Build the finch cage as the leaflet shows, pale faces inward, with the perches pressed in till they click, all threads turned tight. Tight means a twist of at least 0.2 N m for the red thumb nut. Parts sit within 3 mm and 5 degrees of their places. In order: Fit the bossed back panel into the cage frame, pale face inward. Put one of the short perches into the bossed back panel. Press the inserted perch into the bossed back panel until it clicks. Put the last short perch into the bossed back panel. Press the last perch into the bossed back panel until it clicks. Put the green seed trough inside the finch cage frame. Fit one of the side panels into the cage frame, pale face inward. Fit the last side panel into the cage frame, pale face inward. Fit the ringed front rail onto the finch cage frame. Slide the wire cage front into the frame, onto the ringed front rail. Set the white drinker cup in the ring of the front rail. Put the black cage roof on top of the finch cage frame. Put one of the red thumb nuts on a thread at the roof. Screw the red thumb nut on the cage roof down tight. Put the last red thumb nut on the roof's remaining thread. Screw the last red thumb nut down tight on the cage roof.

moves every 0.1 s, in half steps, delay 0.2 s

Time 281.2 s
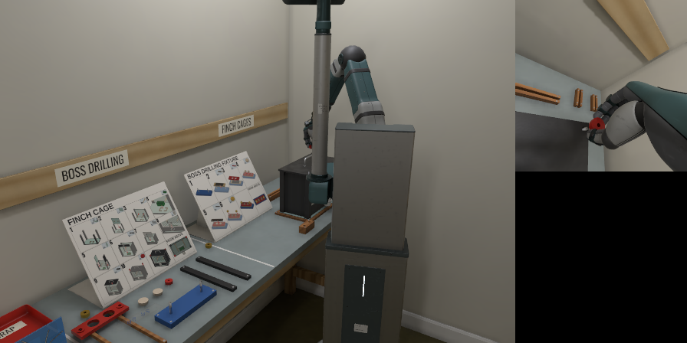C518 R563631754511599503462502592019t516529625i521563625m504564625e588522661

R517502506492538523500
R517502506492538523500
R515504505493534521500
R509502503496520511500
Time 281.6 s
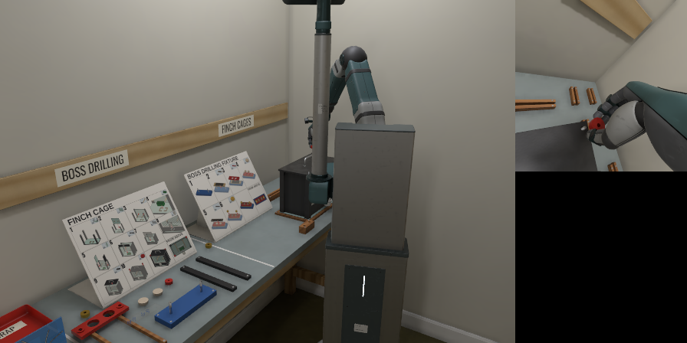C518 R565632755495600496487503599019t515529625i521563625m504564625e589523662

hold
R502500501500502500500
hold
hold
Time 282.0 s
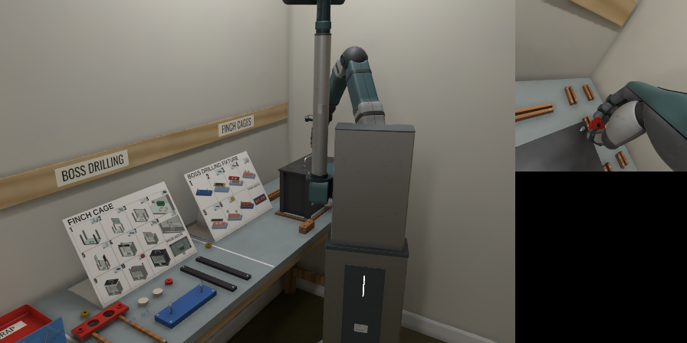C518 R566632756487599495500505600019t515529625i521563625m504564625e590523662

R491504497500490494500
R481510495498480489500
R479514494498480489500
R485514495498486493500
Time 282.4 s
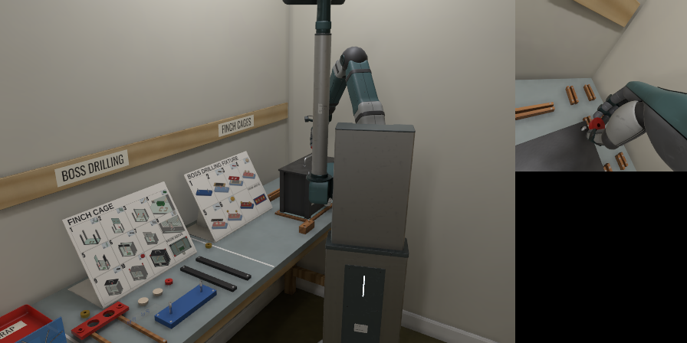C518 R565633755489599494495506600019t515529625i521563625m504564625e590523663

R492512497499492496500
R498510499
R500508500
R500506500
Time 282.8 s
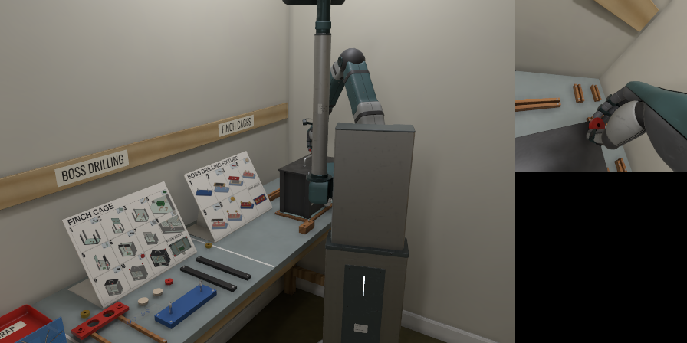C518 R563635754495600492487507599019t515529625i521563625m504564625e588525664

hold
hold
R500502500
R500504500
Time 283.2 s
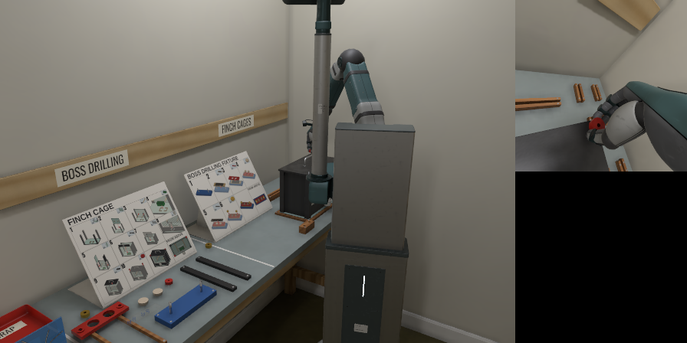C518 R563636755495600492487507599019t515529625i521563625m504564625e588525665

R500506500
R501506498
R501506498t500511497i500493498m500496498
Rt500509498i500494499
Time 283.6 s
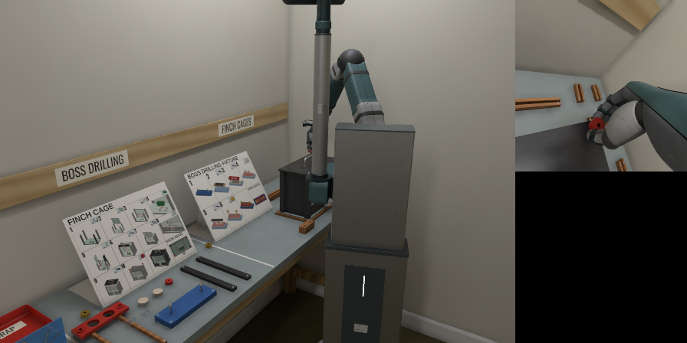C518 R563637755495600492487507599019t515530625i521563625m504564625e588526665

Rt500510497i500493498
Rt500511497i500492498
Rt500509498i500494498m500496499
Rt500503500i500498500m500499500
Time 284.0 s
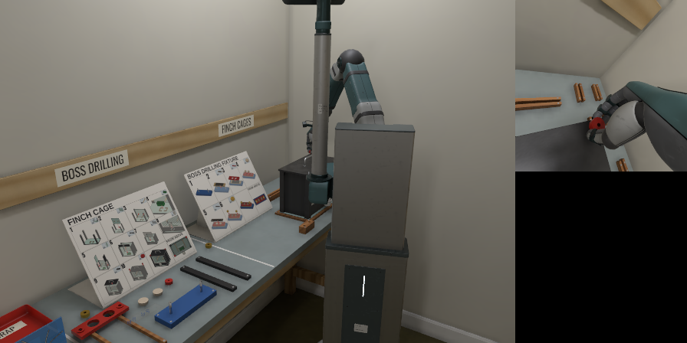C518 R563638755495600492487507599018t515530624i521563625m504564625e588526665

Rt500499500i500501500m500501500
Rt500497500i499503500m500503500
Rt500495500i499505500m500505500
Rt500488500i499512500m500511500
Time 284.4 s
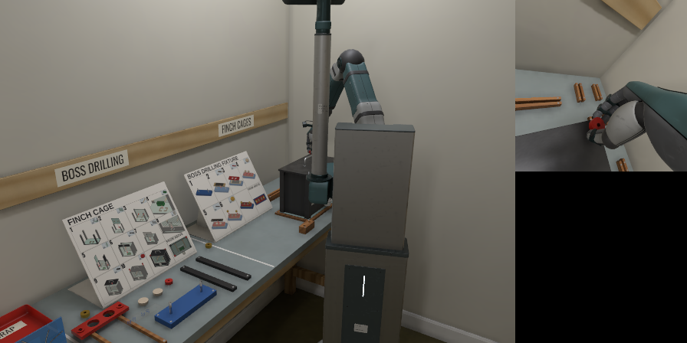C518 R563638755495600492487507599021t515529625i522565626m504566626e588526665

Rt500491500m500508500
Ri500505500
hold
hold
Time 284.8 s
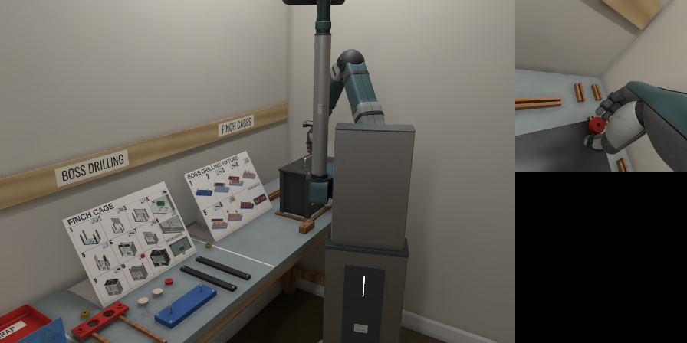C518 R563638754495600492487507599042t515518625i521575626m504576626e588526665

Rm500499500
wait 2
R500474500499496497500t500513500i500487500m500488500
R500452500496488492500m500487500
R505460498494462476500t500513499i500486499m500487499
R508484496488436462500t500505499
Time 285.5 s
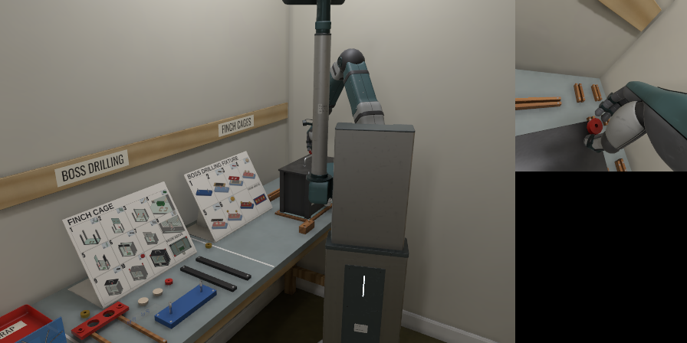C518 R563634755497600491485508598030t515524625i521569626m504569626e588525665

R509494499485418454500t500503500i500495500m500495500
R511494500482408455500t500503500
R511492500480404456500t500503500
R508494503479402463500i500497499m500498499
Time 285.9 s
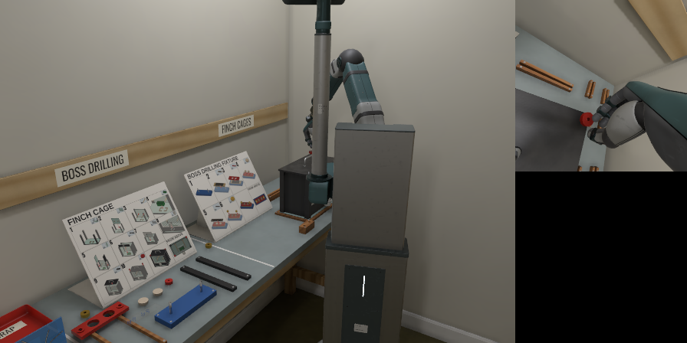C518 R566630754529595489445526580011t515533624i521558626m504559625e587525665

R506494506478400467500t501507498i500495498m500497499
R504496506479398471500t500501500i500501500m501500500
R502496505477398477500i500502501
R502498507477396481500m500502501
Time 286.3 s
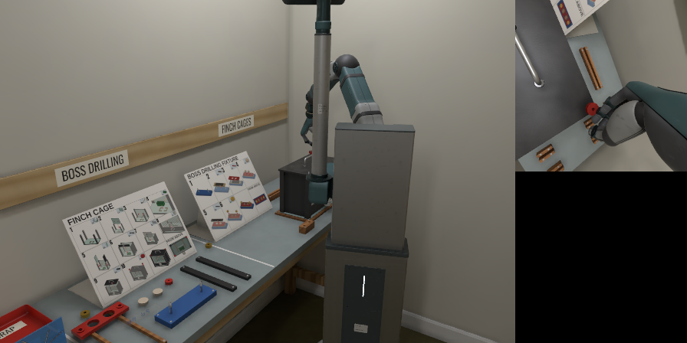C518 R568628755556583508418553521002t516538623i521554624m504556625e584531670

R498502510481396487500
R495506509486394493500
R494508506493392495500
R493508508498396499500
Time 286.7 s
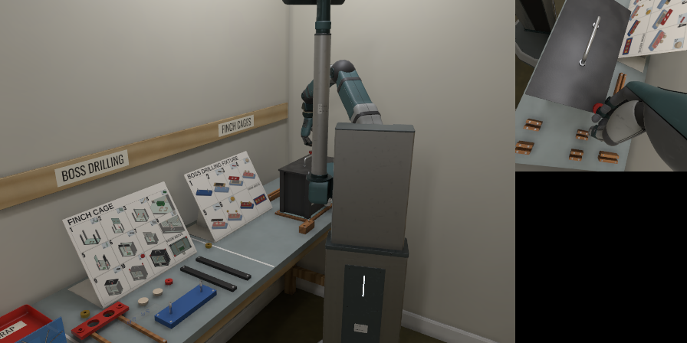C518 R568628758548579538436561454006t515536624i521557626m504558626e582536675

R494506506500406500500
R492508504500422500500
R495512502500448500500
R497516501500472500500
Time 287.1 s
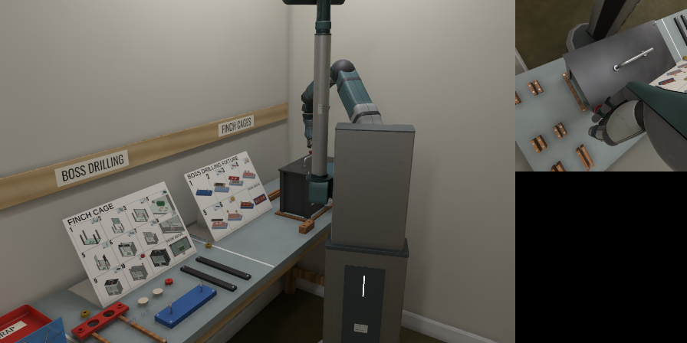C518 R565630760513580559483560422006t515536624i521557626m504558626e582536674

R499520502500488500500
R500520500
hold
R500508500
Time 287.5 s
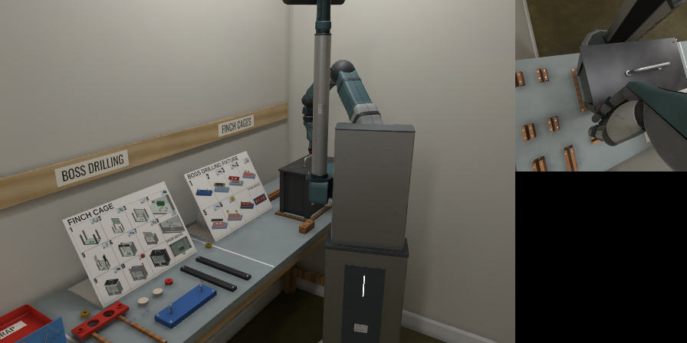C518 R564633761501580560499560420006t515536624i521557626m504557625e582536675

R499506502
Rm500505501
R501506503500508500500m500506502
R504504499500550500500
R510504497500594500500m500507503
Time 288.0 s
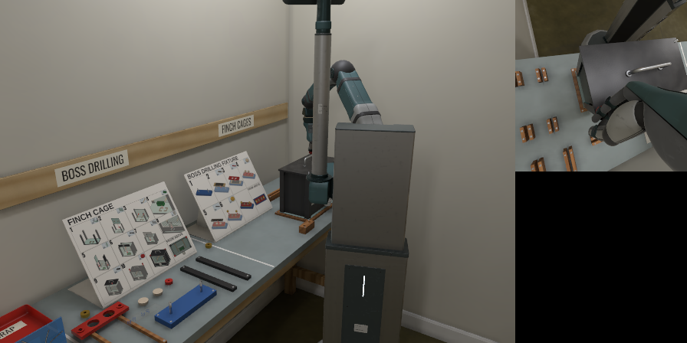C518 R564634760501580560499560420004t515536624i521557626m504554624e582536675

R512506496500618500500m500507503
R511508493500624500500m500507503
R509508493500624500500
R508508490500622500500
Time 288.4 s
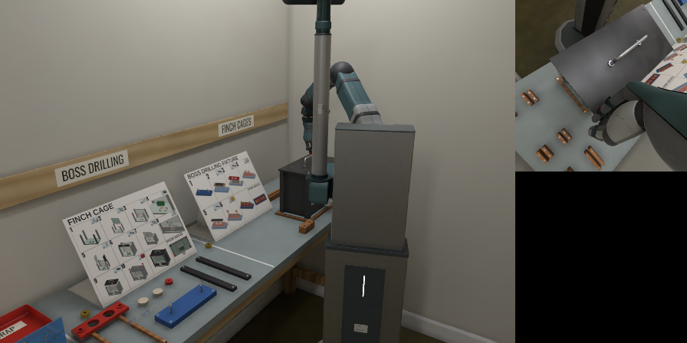C518 R566634759533580550457560432005t515536624i521557626m504556624e581538676

R506508489500624500500m499507503
R502508488500624500500
R500508487500622500500m499508503
R498508489500624500500
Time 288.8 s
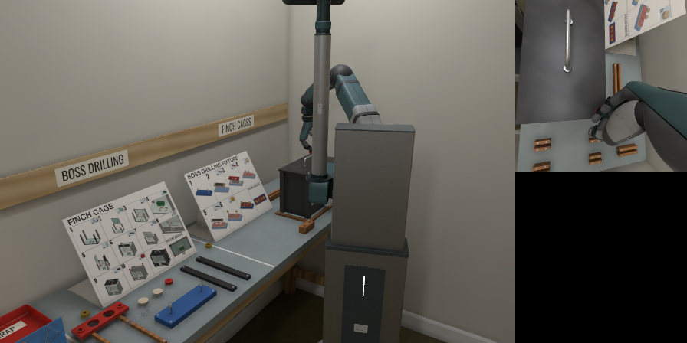C518 R568633755560580507421560491006t515536624i521557626m504556625e581541679

R495508490498624499500
R493508491498624499500
R491508495498624499500
R491508497498624499500
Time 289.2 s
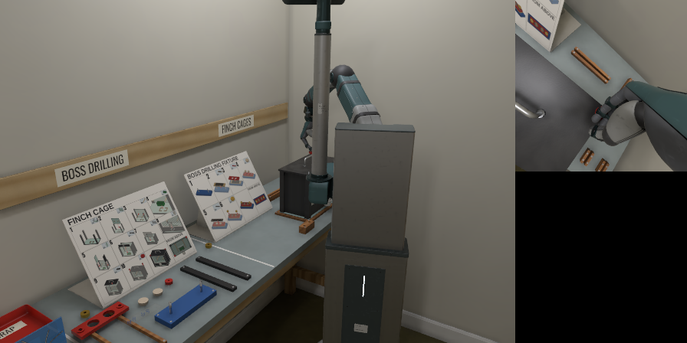C518 R566633751543580459442560556006t515536624i521557626m504557625e583541679

R490508498498624499500
R489508500498624499500m500508502
R489508502498624499500
R490508505498624499500
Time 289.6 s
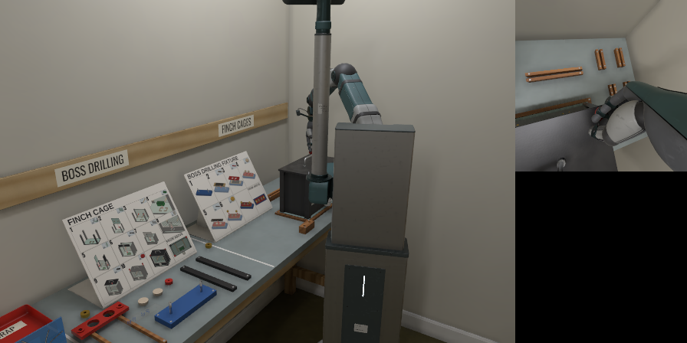C518 R562633750488580441515560579006t515536624i521557626m504557625e585538678

R491510507498624499500
R492510510498624499500
R496510511498624499500
R498510512498622499500
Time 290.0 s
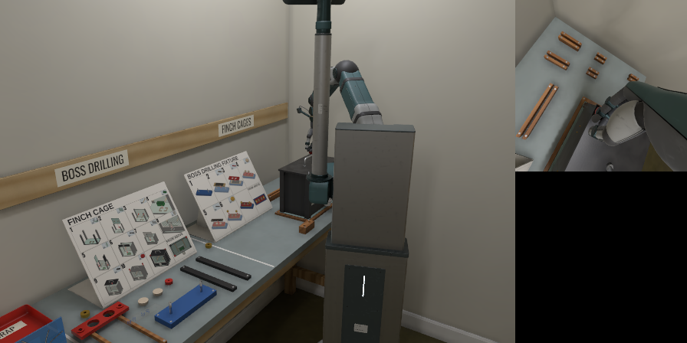C518 R559633752450580466566560545006t515536624i521557626m504558625e585536676

R500510511500622500500m500507503
R502510511500622500500
R505510510500624500500
R505508510500616500500
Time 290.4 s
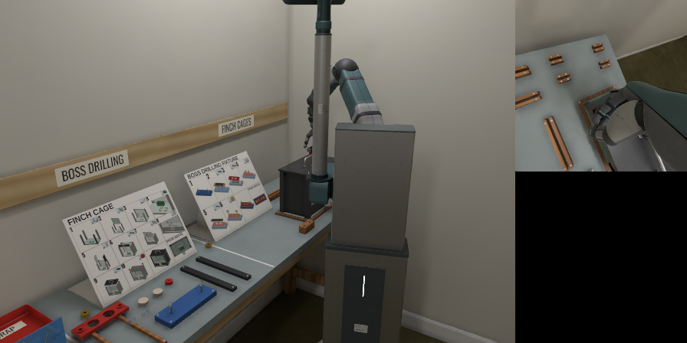C518 R559633757442580517577560477006t515536624i521557626m504558625e584535674

R504498508500574500500
R499490504500522500500m500506502
R494490500500458500500
R491492495502408501500m499500500
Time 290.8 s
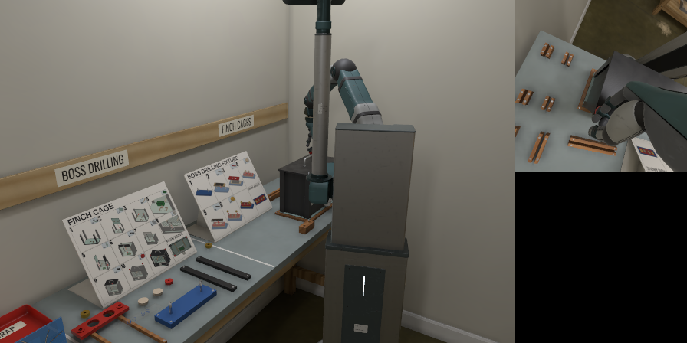C518 R561633760469580551541560431008t515536624i521557626m504560626e583535674

R493496491502384501500m500495498
R493498489500378500500m500494498
R496500488500378500500
R498500487500378500500
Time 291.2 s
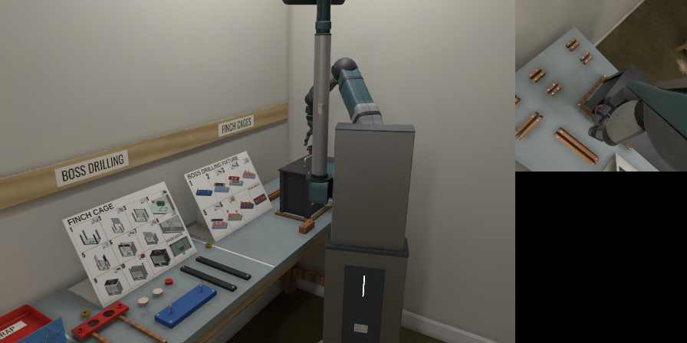C518 R558632758447580529570560462009t515536624i521557626m504562627e584534673

R501500485500378500500
R503500486500380500500
R506500489500380500500
R510500491500378500500
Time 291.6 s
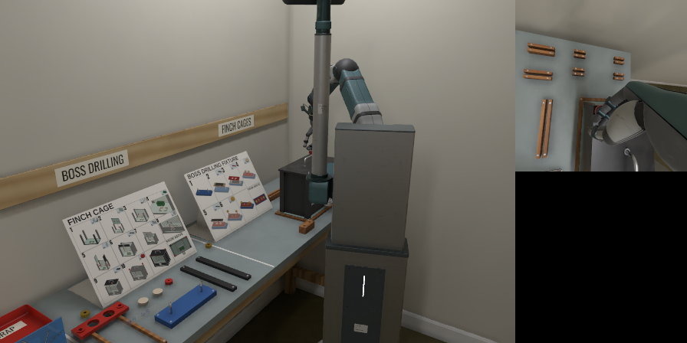C518 R558631753444580477574560530007t515536624i521557626m504558625e585535675

R512500491500378500500
R513500494500378500500
R514500497500380500500
R513500500500380500500
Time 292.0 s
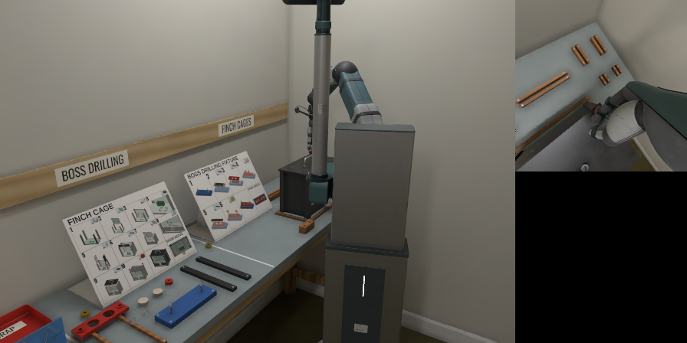C518 R561631750483580442523560576007t515536624i521557626m504558625e585538677

R512500502500380500500
R513500505500378500500
R510500508500378500500
R509500512500378500500
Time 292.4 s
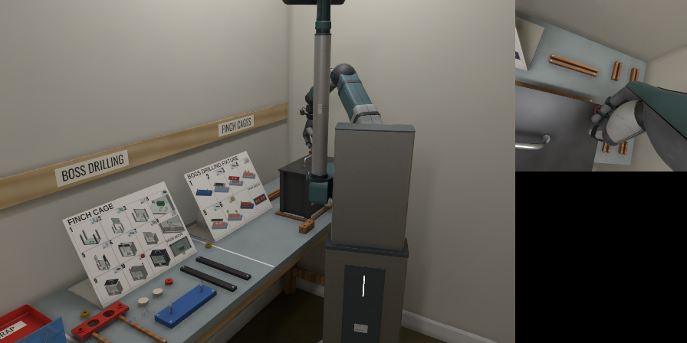C518 R566632750533580450456560566007t515536624i521557626m504558625e584540679

R506500513500380500500
R504498512500378500500
R500498513500378500500
R498500512500380500500
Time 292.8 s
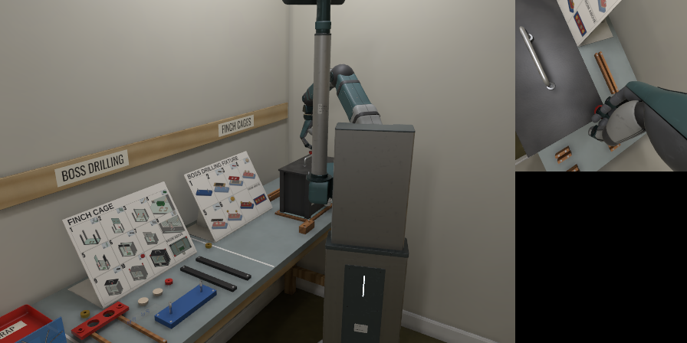C518 R569632754560580494421560508007t515536624i521557626m504558625e582540678

R494502511498380499500
R492500510498378499500
R490500509500378500500
R489502507500388500500
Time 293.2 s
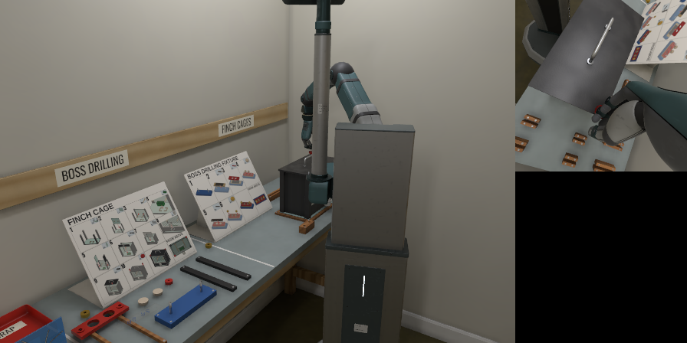C518 R567632758543580542444560443007t515536624i521557626m504558625e581538676

R492510504500428500500
R497520501500472500500
R500518500
hold
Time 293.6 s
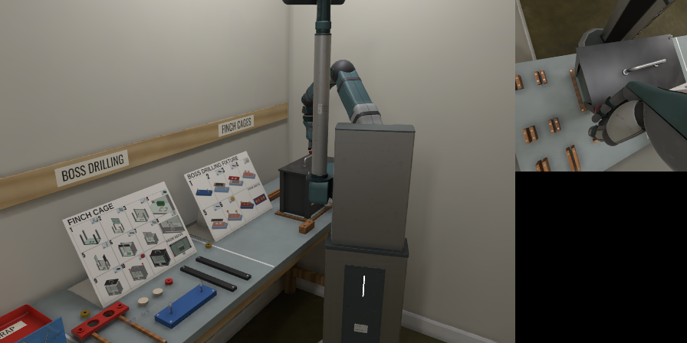C518 R564632760502580560497560420007t515536624i521557626m504558625e582536675

hold
Rm500505502
R501504503500510500500
R506506500500550500500m500506502
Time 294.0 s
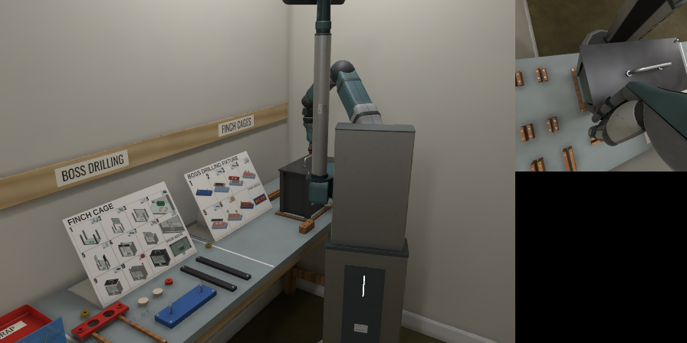C518 R564634760501580560499560420005t515536624i521557626m504554624e582536675

R511506498500594500500m500507503
R512506496500618500500
R511506493500622500500m500507503
R509508493500624500500
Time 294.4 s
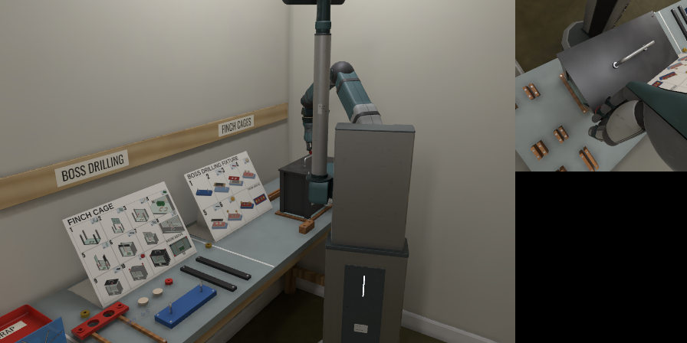C518 R566634759527580554465560428005t515536624i521557626m504555624e581538676

R508508490500624500500m500507502
R506508489500624500500
R502508488500624500500m499507502
R500508487500624500500m499507503
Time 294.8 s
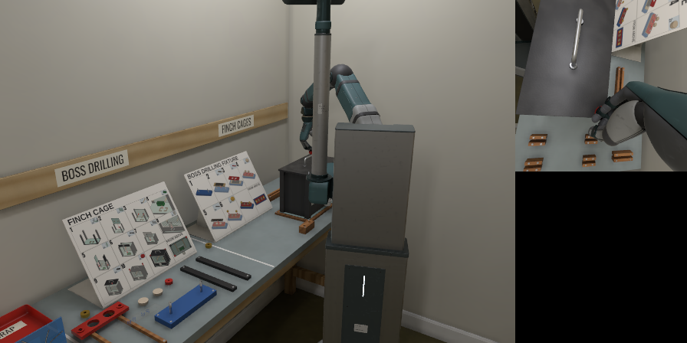C518 R568634756559580514422560482006t515536624i521557626m504556625e581540678

R498508489500624500500
R495508490498624499500
R493508491498624499500
R491508495498624499500
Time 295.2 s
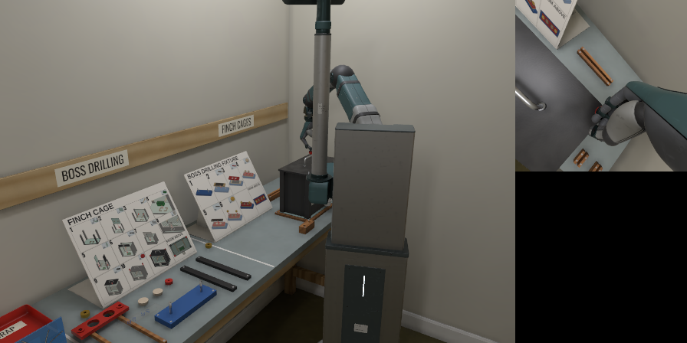C518 R567634751548580464437560549006t515536624i521557626m504557625e582541679

R489508496498624499500
R488508498498626499500
R489510500498626499500
R490510503498624499500
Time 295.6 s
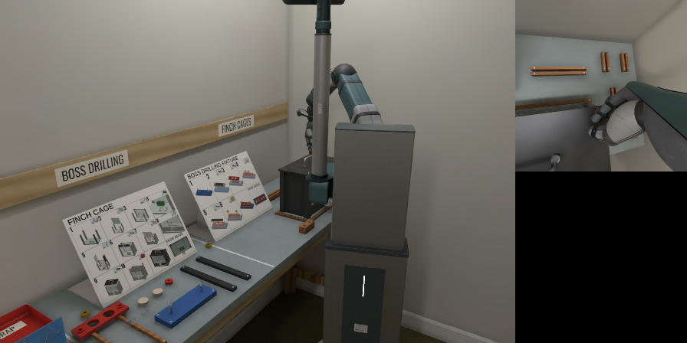C518 R563634750502580440497560580006t515536624i521557626m504557625e584540679

R490508505498622499500m500507502
R491508507498624499500
R493510508498624499500
R496510511498624499500
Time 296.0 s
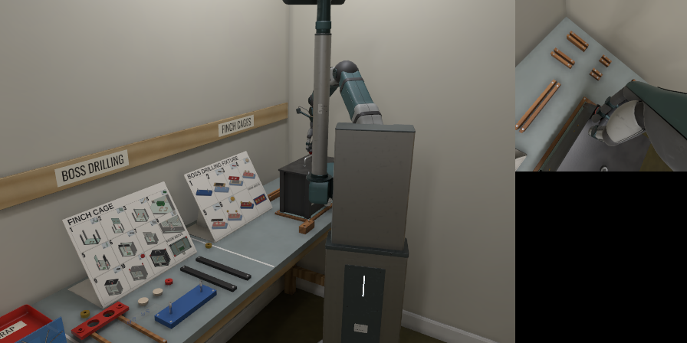C518 R559634752454580461560560553006t515536624i521557626m504557625e585537676

R498510512498624499500
R500510513498624499500
R502510511500624500500
R505510510500624500500m500506503
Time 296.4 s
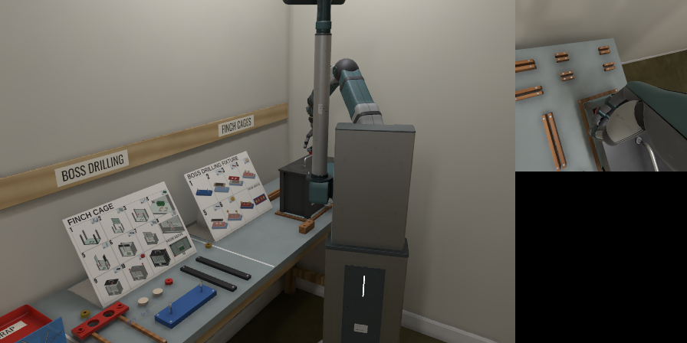C518 R558634756441580510579560486006t515536624i521557626m504557625e585535674

R505508510500616500500
R504498508500576500500
R499490504500522500500
R494488500502458501500
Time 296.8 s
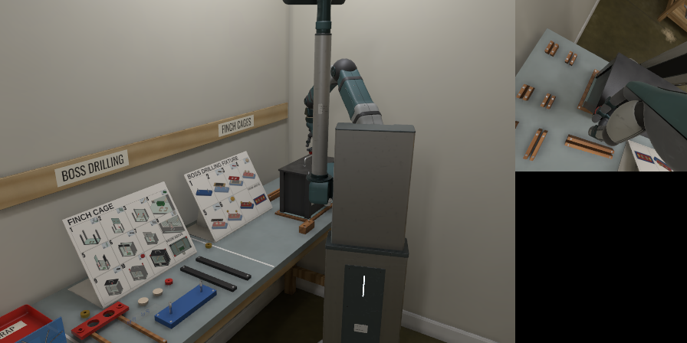C518 R561633759468580550543560432007t515536624i521557626m504558626e583535674

R491492495502408501500m500500499
R493496491500384500500m500496498
R493500489500380500500m500495498
R496500488500378500500
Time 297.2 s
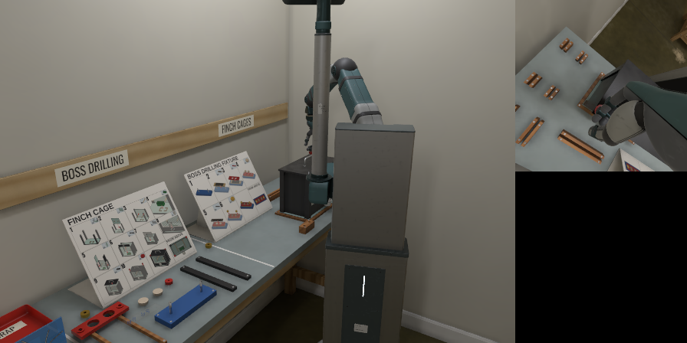C518 R559632758451580534566560454009t515536624i521557626m504562627e583534673

R498500487500378500500m500498499
R500500487500380500500
R502500488500380500500
R507500488500380500500
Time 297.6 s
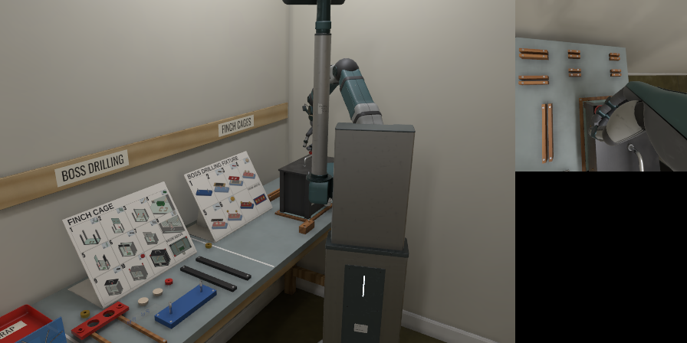C518 R558632754442580483577560522007t515536624i521557626m504558625e585535674

R510500489500378500500
R512500491500378500500
R513500494500380500500
R514500497500378500500
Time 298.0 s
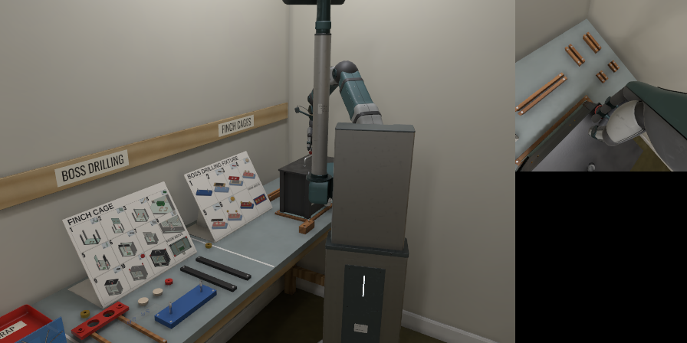C518 R560632750476580444532560573007t515536624i521557626m504558625e585537677

R513500500500378500500
R513500505500378500500
R513500505500380500500
R510500508500380500500
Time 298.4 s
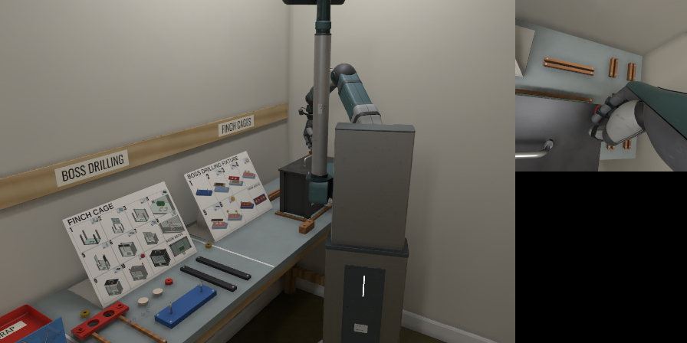C518 R565632750528580446463560571007t515536624i521557626m504558625e584540678

R507500509500378500500
R506500513500378500500
R504498512500380500500
R500500513500380500500
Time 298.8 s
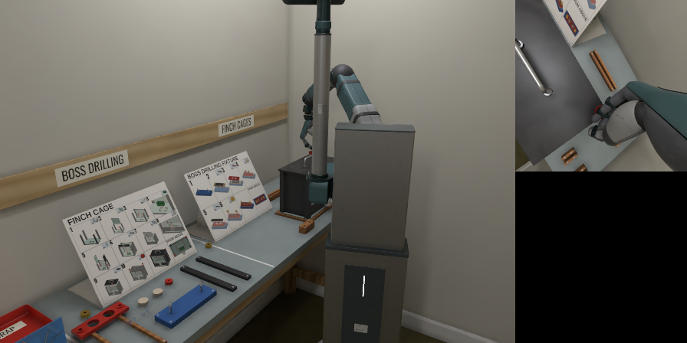C518 R568632753559580488422560516007t515536624i521557626m504558625e582541679

R498500512500378500500
R495500513498378499500
R492500510498378499500
R491500507500378500500
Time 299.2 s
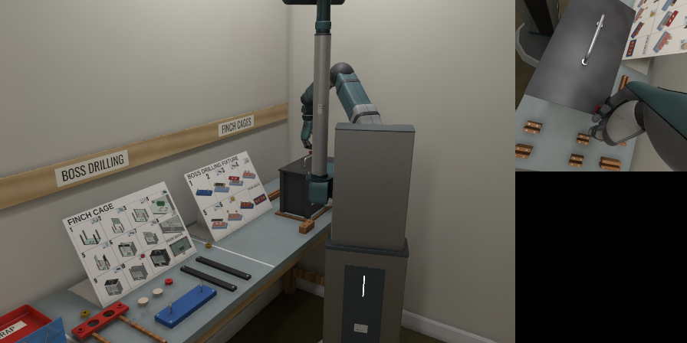C518 R568632758547580538438560450007t515536624i521557626m504558625e581539677

R490502505500388500500
R492510504500428500500
R497520503500472500500
R499518502
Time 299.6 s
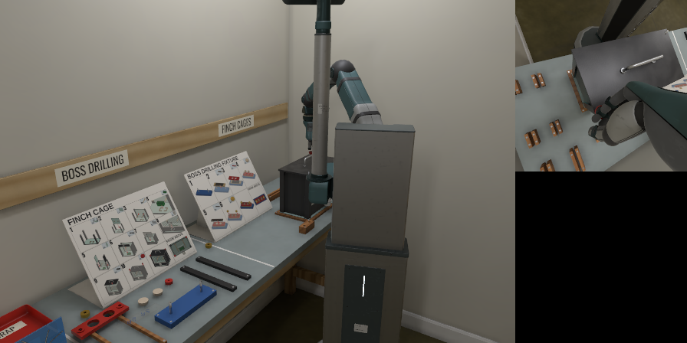C518 R564632760504580560495560420007t515536624i521557626m504558625e582536675

hold
hold
Rm500505502
R501506503500510500500
R506506500500550500500m500506503
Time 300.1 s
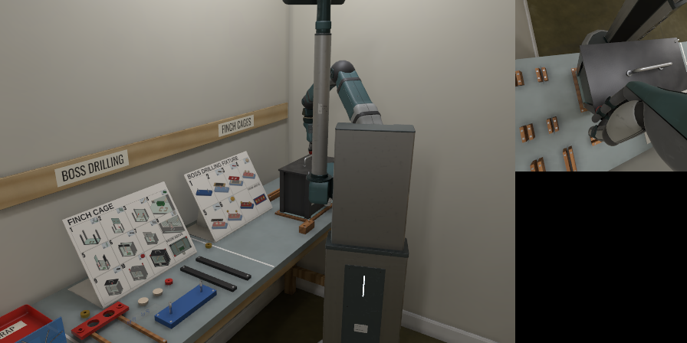C518 R564634760501580560499560420005t515536624i521557626m504554624e582537675

R510506497500594500500m500507503
R512506496500618500500m500507503
R511506493500624500500m500507503
R509508493500624500500
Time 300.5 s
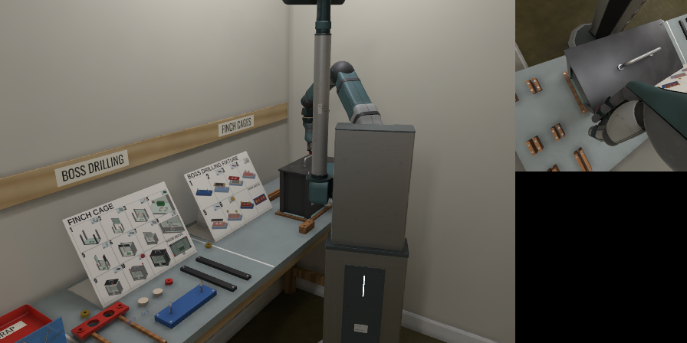C518 R565634759520580556473560424005t515536624i521557626m504555624e581538676

R508508490500624500500m499507503
R506508489500624500500
R504508489500624500500m499507503
R500508489500624500500
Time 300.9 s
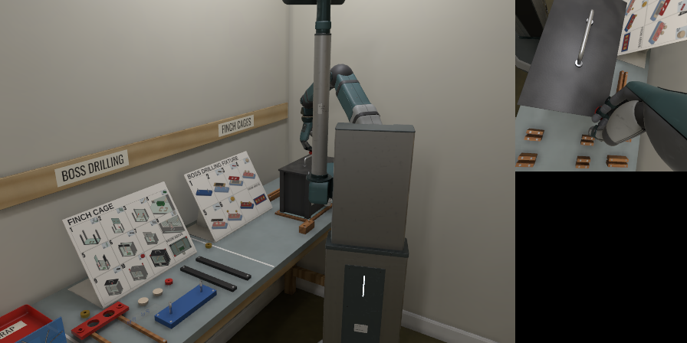C518 R568634756557580520425560473006t515536624i521557626m504556625e581541678

R498508489500624500500m500507502
R495508490498624499500m500507502
R493508491498624499500
R491510495498624499500
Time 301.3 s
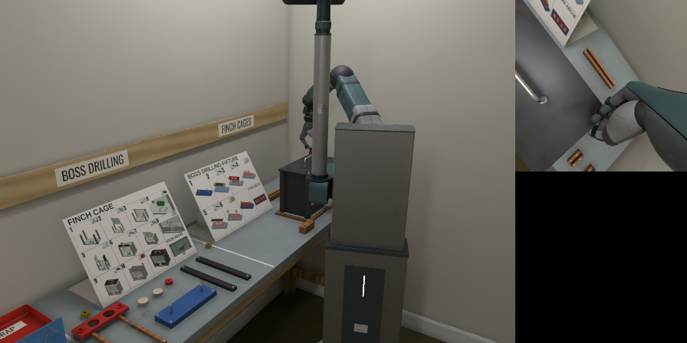C518 R567634752551580469432560542006t515536624i521557626m504557626e582541679

R489508496498624499500
R488508498498624499500
R489508500498624499500
R489510502498624499500m500507502
